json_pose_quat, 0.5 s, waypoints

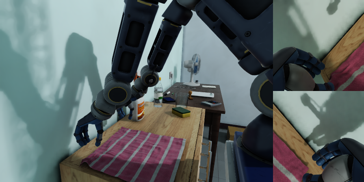R 699 -265 78, 0 0 -100, 100 5 0, 28, tips 12 19 104, 18 60 106, 3 60 106, -10 60 102. L 688 -29 78, 0 0 -100, -100 -5 0, 28, tips 12 -19 104, 18 -60 106, 3 -60 106, -10 -61 102. Camera 348 343 352, 43 -88 -22, -90 -44 0
{"right": {"position": [0.699, -0.265, 0.078], "rotation": [0.001, -0.691, -0.723, 0.001], "gripper": 0.028, "thumb": [0.012, 0.019, 0.104], "index": [0.018, 0.060, 0.106], "middle": [0.003, 0.060, 0.106], "ring": [-0.010, 0.060, 0.102]}, "left": {"position": [0.688, -0.029, 0.078], "rotation": [0.001, -0.725, 0.689, 0.001], "gripper": 0.028, "thumb": [0.012, -0.019, 0.104], "index": [0.018, -0.060, 0.106], "middle": [0.003, -0.060, 0.106], "ring": [-0.010, -0.061, 0.102]}}

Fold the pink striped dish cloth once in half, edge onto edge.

{"right": {"position": [0.712, -0.266, 0.013], "rotation": [0.002, -0.696, -0.718, 0.001], "thumb": [0.012, 0.019, 0.105], "ring": [-0.010, 0.061, 0.102]}, "left": {"position": [0.704, -0.025, 0.013], "rotation": [-0.002, -0.717, 0.697, -0.002], "thumb": [0.012, -0.019, 0.105], "middle": [0.004, -0.060, 0.106]}}
